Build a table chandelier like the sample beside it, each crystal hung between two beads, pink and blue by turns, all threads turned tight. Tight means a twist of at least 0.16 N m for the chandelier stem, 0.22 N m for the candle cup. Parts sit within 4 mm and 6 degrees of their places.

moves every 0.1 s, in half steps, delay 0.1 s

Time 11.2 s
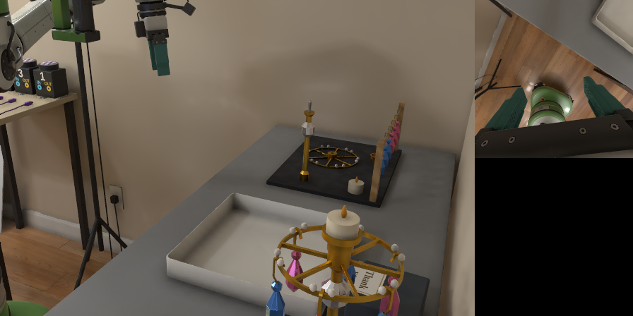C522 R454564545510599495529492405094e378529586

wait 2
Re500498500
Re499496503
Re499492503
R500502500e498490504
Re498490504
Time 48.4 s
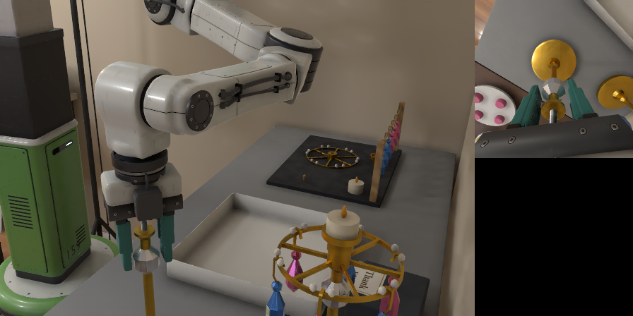C522 R471595391500600500588500548044e523538455

R500498500500392500500
R500500500500392500500e499508503
R500500500500392500500
R500500500500394500500
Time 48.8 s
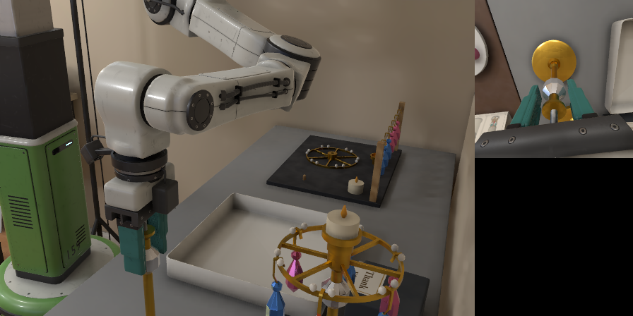C522 R471595391500600500528500596044e522541455

R500500500500394500500
R501500502500392500500e497514502
R500498500500398500500
R500498500500436500500
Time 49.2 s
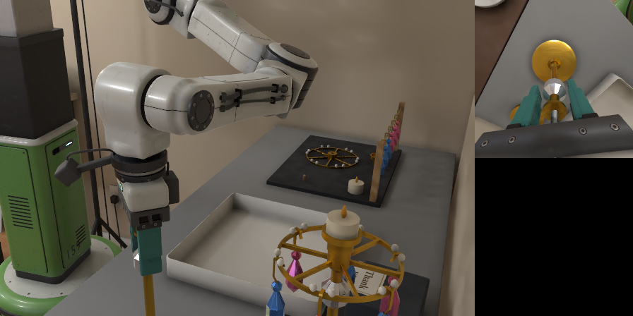C522 R471595391500600500453500588044e521545456

R498500501500476500500
hold
R500500500500500500494
hold
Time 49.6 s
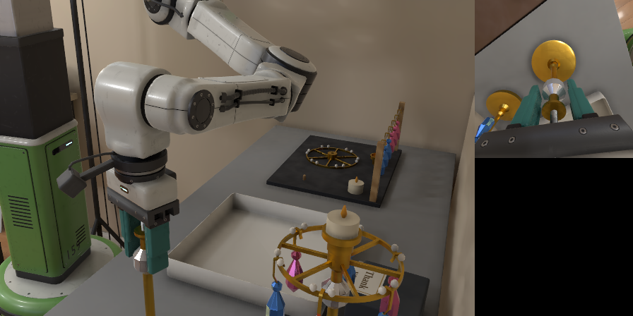C522 R471595391500600500430500571044e521546456

hold
hold
R500498500500500500494
hold
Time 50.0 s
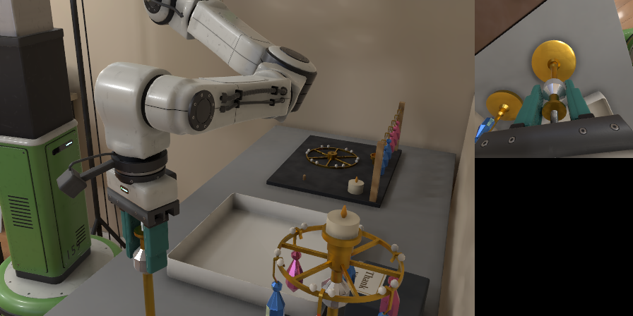C522 R471595391500600500430500571035e521546456

R500498500500500500494
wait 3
R500498500500544500500
R500498500500588500500e506482499
R500498500500606500500
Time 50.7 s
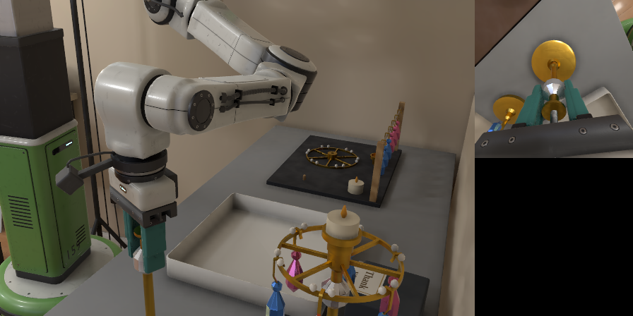C522 R471595391500600500446500584035e521546456

R500498500499606498500
R500498500499608498500e505480497
R500498500500608500500
R500498500500608500500
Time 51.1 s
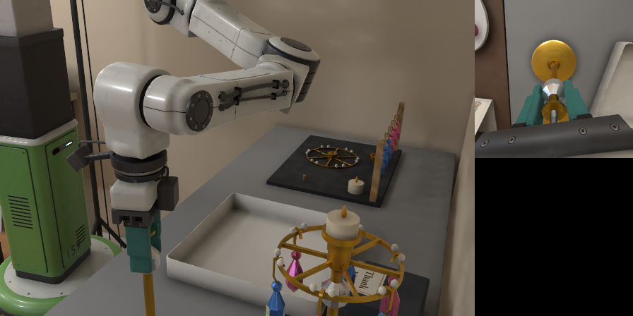C522 R471595391500600500521500598035e522542455

R500498500500608500500e506480499
R500498500500608500500
R500498500500608500500
R500498500500608500500e504484500
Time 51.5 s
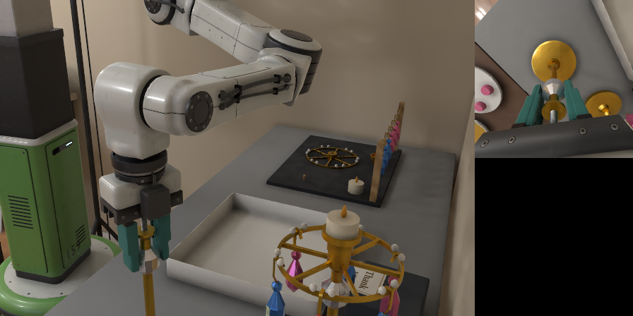C522 R471595391500600500584500555035e523538455

R500498500500608500500
R500498500500608500500
R500498500498608501500e501490497
R500498500498608501500
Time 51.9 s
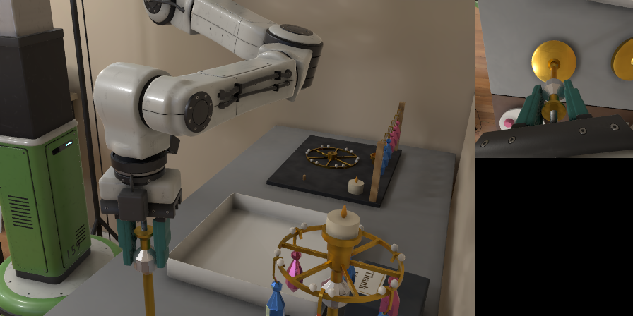C522 R471595391500600500598500480035e523536455

R500498500500608500500
R500498500500608500500e502488499
R500498500500608500500
R500498500500608500500e502486499
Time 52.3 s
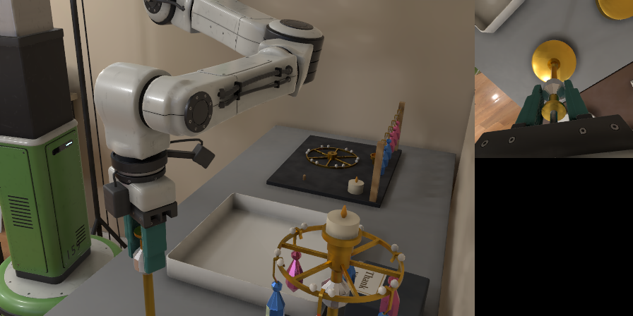C522 R471595391500600500555500417035e523534454

R500498500500608500500
R500498500500608500500
R500498500500608500500e502488499
R500498500500608500500
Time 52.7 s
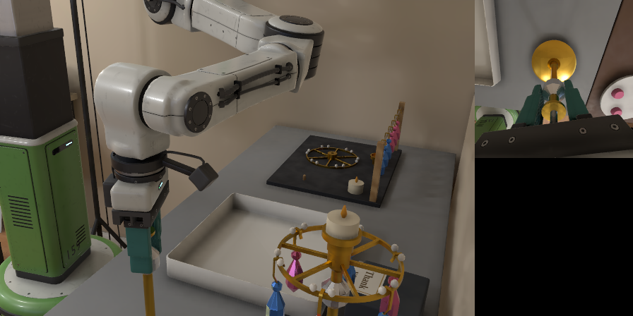C522 R471595391500600500480500402035e524532454

R500498500500608500500
R500496500500608500500e503488501
R500496500500608500500
R500496500500608500500
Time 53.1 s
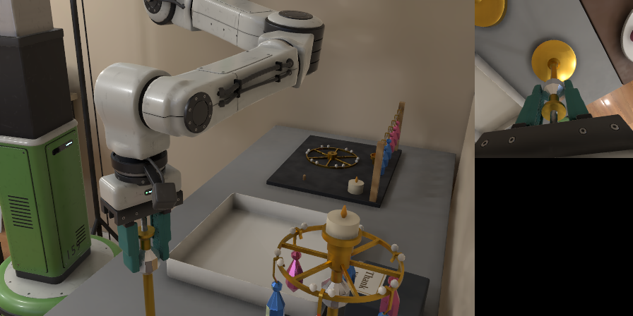C522 R471595391500600500417500445035e524530454

R500496500498608501500e503492501
R500496500500608500500
R500496500500602500500
R500496500500564500500
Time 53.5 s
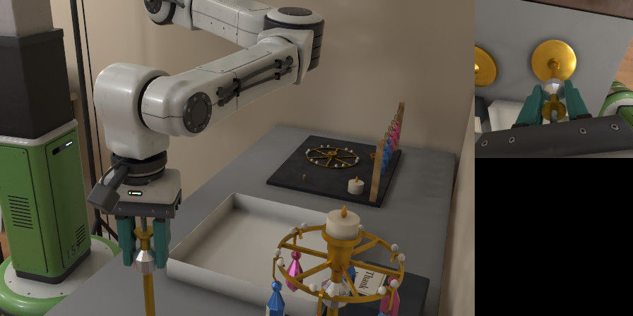C522 R471595391500600500402500519035e524529454

R500496500500524500500
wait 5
R500494500
hold
hold
R500494500500500500510
hold
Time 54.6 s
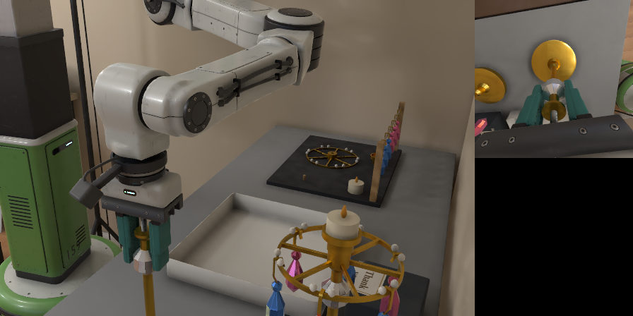C522 R471595391500600500407500538035e524529454

hold
hold
hold
hold
R500500500500478500500e499494498
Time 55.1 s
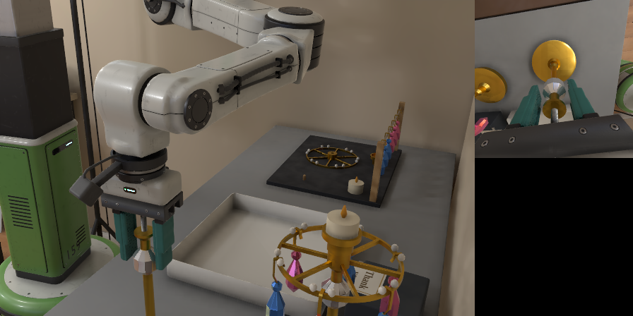C522 R471594391500600500407500538045e524529454

R500500500500436500500
R500500500500404500500
R501500502500394500500e501506502
R501500502500392500500
